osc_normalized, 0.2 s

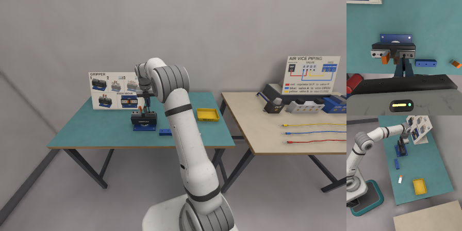R 682 94 182, -1 0 -100, -17 -98 0, 4. Base. Head -17 41. Camera 4 126 669, 72 -21 -66, -29 -96 0

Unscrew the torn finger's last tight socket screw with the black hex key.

[0.000, -0.001, 0.044, 0.000, 0.009, -0.112, 0.99, 0.000, 0.000, 0.000, 0.000, 0.000]
